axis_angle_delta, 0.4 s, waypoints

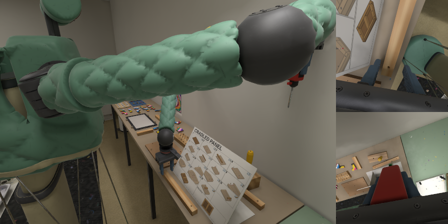R 909 -330 1409, 0 0 -100, 4 -100 0, 42. L 469 -55 863, 0 0 -100, -98 -22 0, 50. Base. Camera 250 -824 1515, 27 89 -36, 95 -31 -3

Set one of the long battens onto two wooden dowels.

right position: 0.0 0.1 0.1; gripper: 3.2
left position: 1.0 -4.1 -2.3; rotation: 0.08 -0.16 -0.98 2.3
base: 0.0 0.0 0.0
